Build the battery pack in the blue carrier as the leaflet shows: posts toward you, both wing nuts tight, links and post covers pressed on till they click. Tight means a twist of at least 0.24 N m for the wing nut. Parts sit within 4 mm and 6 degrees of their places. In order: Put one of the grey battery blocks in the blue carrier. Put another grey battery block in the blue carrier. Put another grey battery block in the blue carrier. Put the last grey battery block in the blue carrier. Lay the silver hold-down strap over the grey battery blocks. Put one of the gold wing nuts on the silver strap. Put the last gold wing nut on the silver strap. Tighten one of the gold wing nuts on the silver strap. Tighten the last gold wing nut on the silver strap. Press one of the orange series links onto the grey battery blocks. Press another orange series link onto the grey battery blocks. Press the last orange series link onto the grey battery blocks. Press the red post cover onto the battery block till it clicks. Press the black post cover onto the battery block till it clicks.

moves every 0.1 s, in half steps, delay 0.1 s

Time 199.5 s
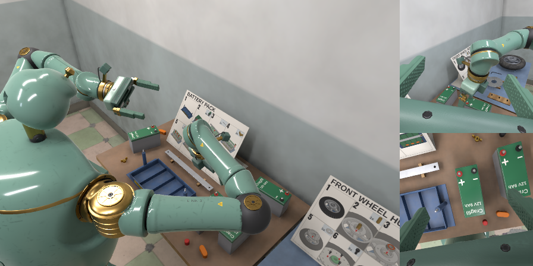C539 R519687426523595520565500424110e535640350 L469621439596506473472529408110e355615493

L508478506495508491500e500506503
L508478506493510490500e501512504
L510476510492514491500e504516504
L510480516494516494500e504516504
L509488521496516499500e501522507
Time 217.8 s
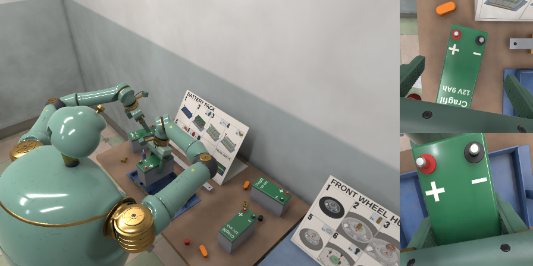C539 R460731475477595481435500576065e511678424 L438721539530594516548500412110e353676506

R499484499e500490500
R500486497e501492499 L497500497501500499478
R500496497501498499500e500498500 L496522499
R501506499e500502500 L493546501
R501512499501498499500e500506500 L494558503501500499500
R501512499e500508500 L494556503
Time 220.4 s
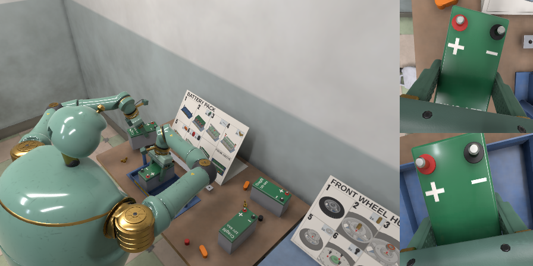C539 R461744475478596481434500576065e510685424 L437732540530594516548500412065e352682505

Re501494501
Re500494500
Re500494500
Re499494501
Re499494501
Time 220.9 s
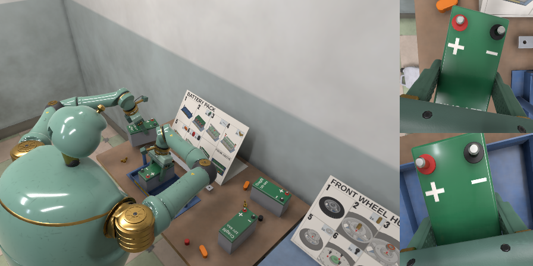C539 R461744475478596481434500576065e510685424 L437728540530594516547500412065e352680506

Re500492500
Re501492501
R497500494501500499514
R497500494501500499513
L496480496503500497500
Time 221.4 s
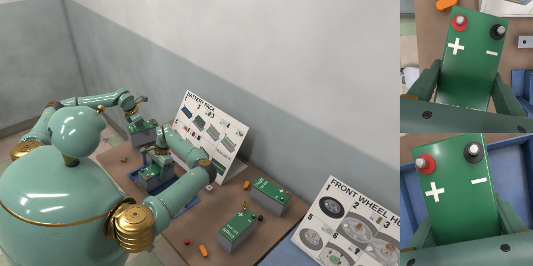C539 R461744475478596481435500576067e510685424 L437728540530594516547500412065e352680506

hold
R500484494 L497478494501502499500
R500454494 L497470494501510499500
R499432496 L499462496501518499500
R499426496 L497458494501522499500
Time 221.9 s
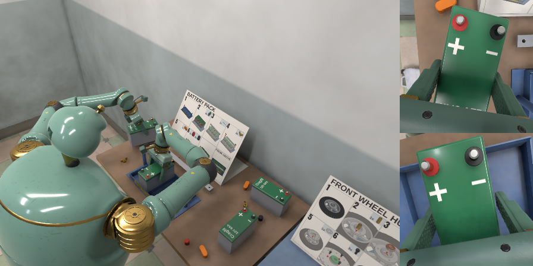C539 R461740475478596482434500576078e511682424 L437727540531594515544500410065e351680506

R499434496499506499510 L497454494501526499500
R500450494499516496500 L499448496501530499500
R504464490497524491500 L499444496503534497500
R514472483497530489500 L497444494503536497500
R523480478499534487500 L497446494501534499500
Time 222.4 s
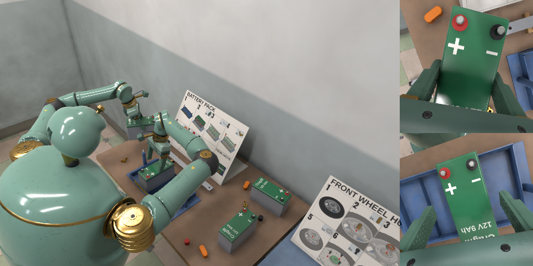C539 R461725474479596483443502582088e511673423 L437719540534594506517500401065e352676506

R529488472500536489500 L500448492501534499500
R532492470499536490500 L504452487501536499500
R533492468499536490500 L506458483501534499500
R536494468500536489500 L507462479503534497500
R536496465500534489500 L508464476503536497500
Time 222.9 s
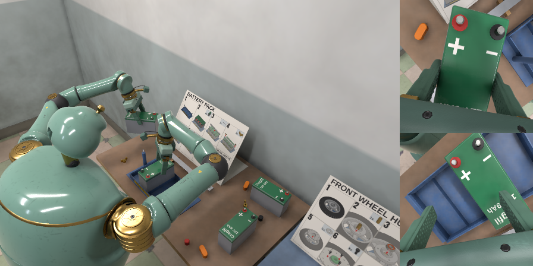C539 R469722468484598488474508596088e519672416 L438711538534594494483500402065e356671506

R536496465499534490500 L509466472501536499500
R536494468499536490500 L512468469501534499500
R536496468502536490500 L512472469501534499500
R536496465502536490500 L513474468500536500500
R536496465500536492500 L513472468500536500500
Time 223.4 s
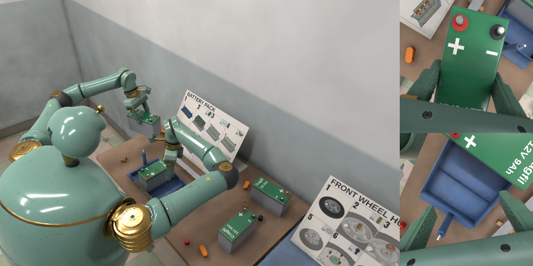C539 R479722460490599493508508599088e527671406 L441708531531594484450502413065e361667506

R537496467502536493500 L513474465501536499500
R536496468503536492500 L511476465501534499500
R535496467503536492500 L509476463500534500500
R535496467502536493500 L508474465499536499500
R537496467503536494500 L506474463499536499500
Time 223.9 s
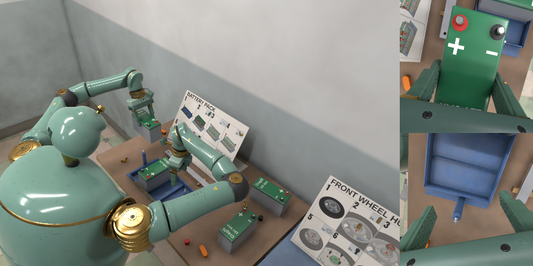C539 R490721451495600498545504589088e535672393 L445705522522594474421501439065e369664505

R537496467504536493500 L506476463501534499500
R535496467504536493500 L506476463501534499500
R535496467504536493500 L504476463500536500500
R536496468504536493500 L502476465500536500500
R536496468504536496500 L502476465499534499500
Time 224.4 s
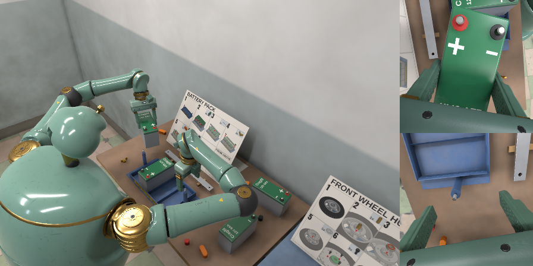C539 R499721444500600502571499571088e538673383 L447704514513594469406501466065e373661504

R535496467504536496500 L502476462499534499500
R536496465506538494500 L499478462500536500500
R535496467507536496500 L501478463500536500500
R536496468507536496500 L501476463500536500500
R536496468507536496500 L498476463500536500500
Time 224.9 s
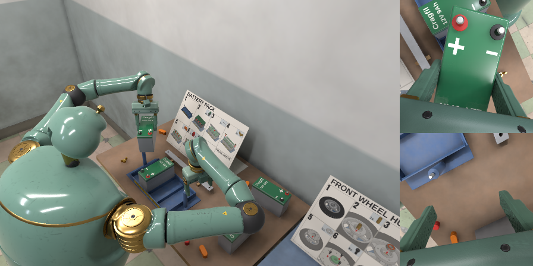C539 R510721436505600506590493542088e541674369 L448702504501594467400501501065e378658503

R536496468507536496500 L497478462500534500500
R535496467509536497500 L498478463500534500500
R536498468509536497500 L499480465500536500500
R536498468509536497500 L499480465500536500500
R536496468509536497500 L499482467500536500500
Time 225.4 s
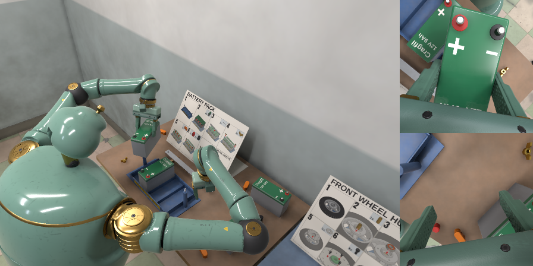C539 R521721427511599511599488505088e541675353 L448701494488594469408501538065e383653500

R535496467510536499500 L499486470500534500500
R536496468510536499500 L498492474500534500500
R536496468510536499500 L498496480500534500500
R536496468510536499500 L499502484500530500500e516480488
R536496468511536500500 L499502490500520500500e513466485
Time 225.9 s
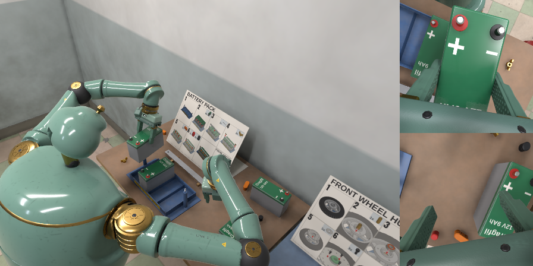C539 R530720419516598515596489473088e539675342 L448703488479595475424501564065e387652498

R526496475508526500500 L499494496e506470486
R512498486503512500500 Le503482492
Le504490496
Le501492496
R497496497501500499500 Le501492496
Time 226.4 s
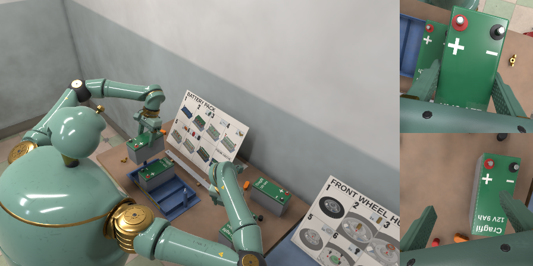C539 R536720415519597517589491455088e536675335 L448705487477595477430501571065e388648497

Le500492497
L497484497499500501500e501492496
Le501492496
L500484497e501492496
Le501492496
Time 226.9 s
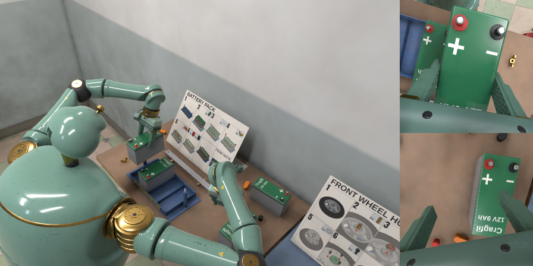C539 R536720415519597517589491455088e536675334 L448705487477594476430501571065e388648497

Le500492497
Le500492497
R497496494 L497480494e499490496
Le499490496
R497496494 L497480494e499490496
Le499494499
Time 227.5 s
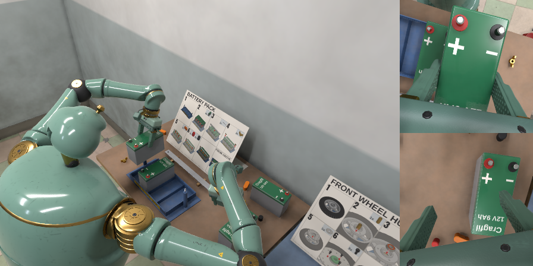C539 R536720414519597517589491455088e536675334 L448705486477594476430501571065e388648497

Le500494497
Le501492496
Le501492496
Le503490494
L499488499
L499494501499498501500
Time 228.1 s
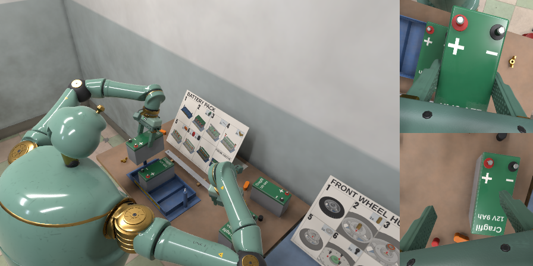C539 R536720414519597517589491455088e536675334 L448705486477594476430501571065e388648497

L496502504
L494508503500500503500
L496510501
L499506499500502500500
L499498499
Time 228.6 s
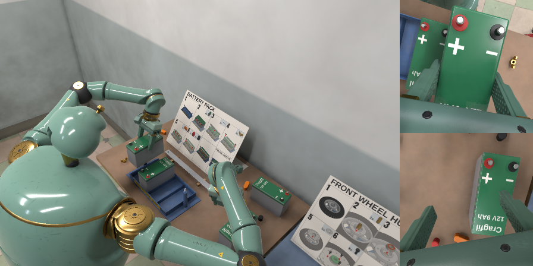C539 R536720414519597517589491455088e536675334 L447711488476594476429500571065e388650498

L497490497
hold
hold
hold
R507500490503508500500 L500492497
R516504482507518502500 L499502499499502501500
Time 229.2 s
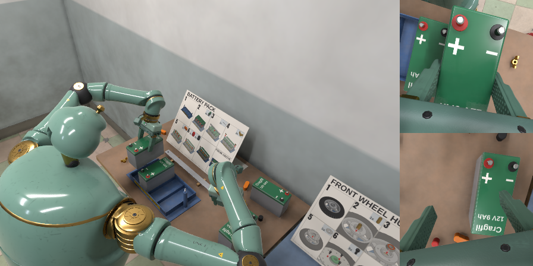C539 R536720414519597517589491455088e536675334 L447712488476594476430500571065e388652498

R525508476510524502500 L500508497499504501500
R526510475510526502500 L500510497
R526510475510528502500 L500516497501502501500
R526508475508526500500 L500520497501504501500
R523508478507522502500 L501518496500504500500
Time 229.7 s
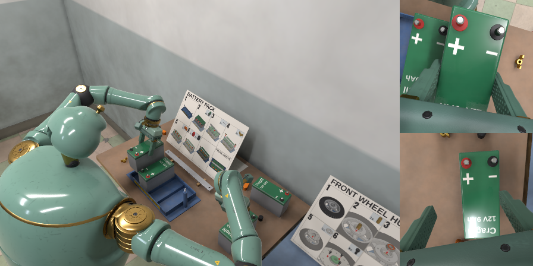C539 R542722409522595521577496437088e532674326 L447719488475594477431500573065e389655499

R517506483507516502500 L500516494499504501500
R509500489506510500500 L501512496
L501510496500502500500
L500502497
R497498497 L499498499500502500500
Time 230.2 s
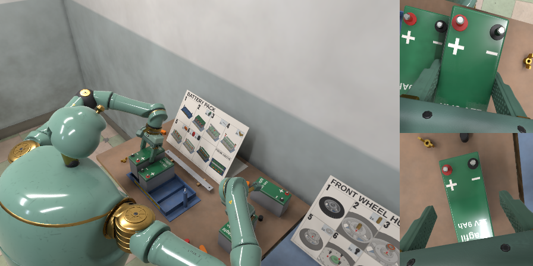C539 R547724406524595522568500427088e530674322 L448728487475594477433500575065e391661499

L499494499
L500490497
L500486497
hold
hold
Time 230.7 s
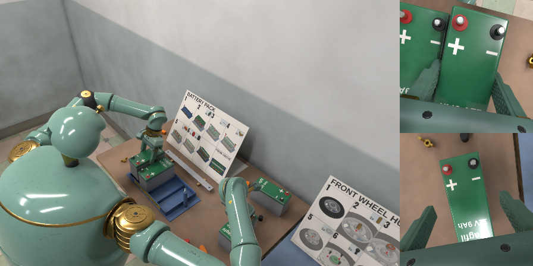C539 R546724406524595522568500427088e530674322 L448730487475594478434500575065e391662499

L499484499499500501506
hold
R499514499 L499498496500500500500
R499546499 L501486499
R499564499 L499498499
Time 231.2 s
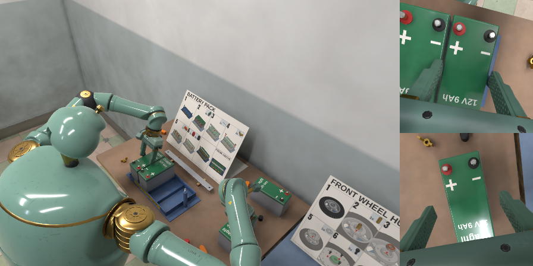C539 R546727406524594522568500427088e530674322 L447730487475594477434501575061e390662500

R501562499500500500500
R500542500
hold
hold
R499498499
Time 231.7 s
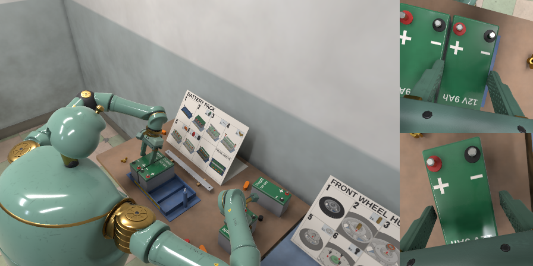C539 R547738406524595522569500427088e531675323 L448730487474594477434500575061e391662499

R497498500500500500460
R499498499500500500460
R500498500500500500460
R500498500500500500490
R500494500500500500490
R500488500500500500490
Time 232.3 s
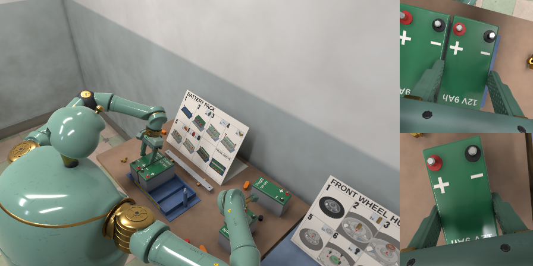C539 R546738406524595522569500427065e531675323 L448730487474594477434500575061e391662499

R500480500
R500472500
R500458500
R499446501
R496432499
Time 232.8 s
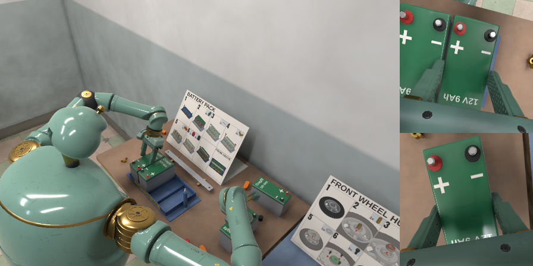C539 R547735406523595521568500427065e531675323 L448730487474594477434500575061e391662499

R494438497
R496454499
hold
hold
R496482499
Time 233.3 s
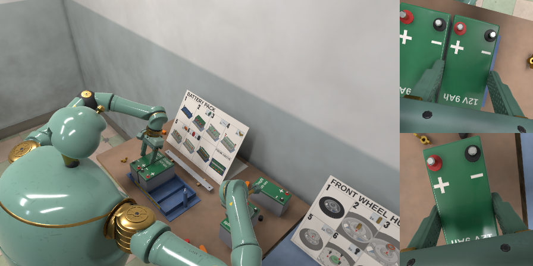C539 R547727406523595522568500427065e530674322 L448730487474594477434500575061e391662499

hold
L496498499501500499508
hold
R496484499503500497500
hold
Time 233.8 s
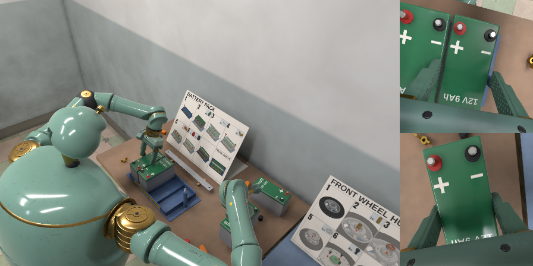C539 R547727406523595522568500427065e530674322 L448730487475594478434500575069e391662500

R493480501500496497500 L496488499
R490478510500490497500 L496466499
R488476520501482499500 L493458504504496499500
R484474524501476499500 L487470512510488496500
R480470531501472499500 L481478521517480492500
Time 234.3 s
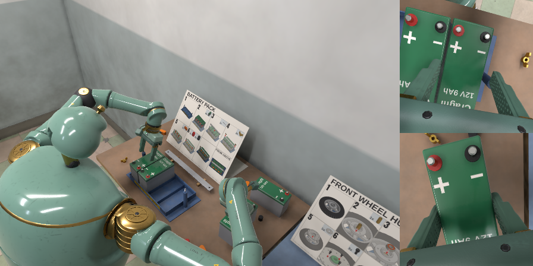C539 R545726409521595524576500435065e531674324 L447724488476595479432499574069e390658499

R479468536503468497500 L475478529521476488500
R478468541503464497500 L472476532523474486500
R479470539501464499500 L472476532522472485500e443478507
R478470538501464499500 L474474531522472485500
R478468538503464497500 L474474531519472485500
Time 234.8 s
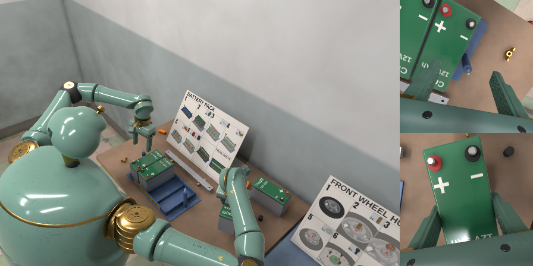C539 R541723420512595529593499462065e535676331 L442718496491599494416495555069e376653502

R477468539503464497500e512496536 L474474531519474482500
R475468538501464499500e512494538 L472474532519472482500
R475468535501464499500e511496537 L474474531517472481500
R474470533501464499500e509498538 L475474532517472481500
R474468533503464497500e508496537 L474474531516474479500
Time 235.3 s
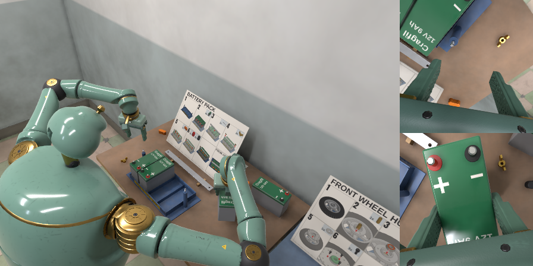C539 R535719431502595531600499497065e538676342 L436712505507599511405503530069e361651503

R471468531503464500500e508494537 L473476529513474479500
R471470528503466500500e506494535 L475478526512476480500
R471470528501466499500e505496537 L481480524510480482500
R470468526501464499500e503492541 L486484514507486487500
R468468525503464500500e504490535 L490492504
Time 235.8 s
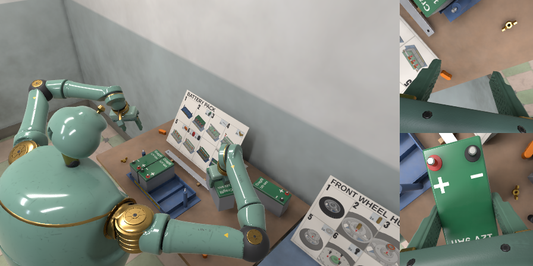C539 R529716440492595530595498532065e541676353 L430706513520595525402518510069e347652502

R468470525503464500500e502490540
R467472523503464500500e501490538
R466470522503464500500e499488540
R464470518503464500500e499488537
R464470518501464499500e498486538
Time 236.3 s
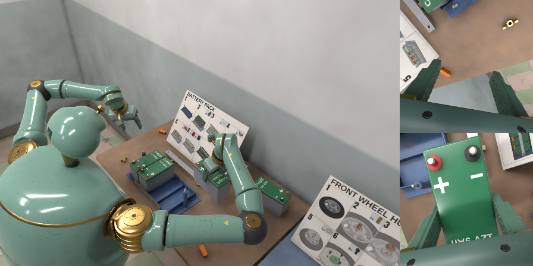C539 R520712448482595525578498563065e541675364 L430706513521594526402519509069e346652501

R461470518500466500500e496486540
R460470516501466501500e495484538
R459472512501464501500e494486539
R459470512503464500500e494484534
R457470510503464500500e492482535
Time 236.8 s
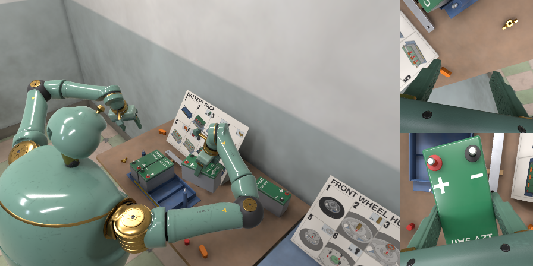C539 R510709453475595517551499586065e540672375 L430706513521594526402519509069e346652501

R456470509501464501500e489480541
R455470508501464501500e489484538
R453472506501464501500e486482541
R453472506501464501500e487484538
R452470505500464500500e484480541
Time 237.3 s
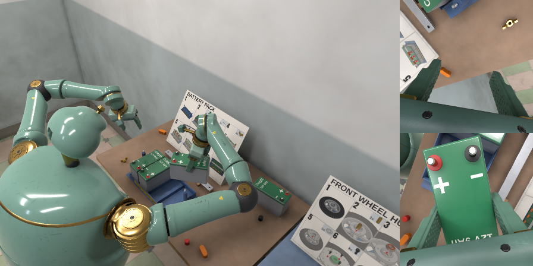C539 R498706457470595507518498598065e537669385 L430706513521594526402519509069e346652501

R453472506500464500500e482478539
R453472506501464501500e481478538
R455472505501464501500e478480541
R455472505500464500500e477478539
R455474505501466501500e475476538
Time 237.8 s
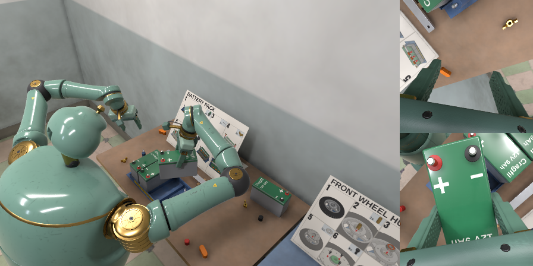C539 R484702459471596495479499598065e531664399 L430706513521594526402519509069e346652501

R457476505501464501500e475478535
R460480505500464500500e472480538
R465484504500466500500e472482535
R469490502499466501500e475486529
R479500501500468500500e480488522
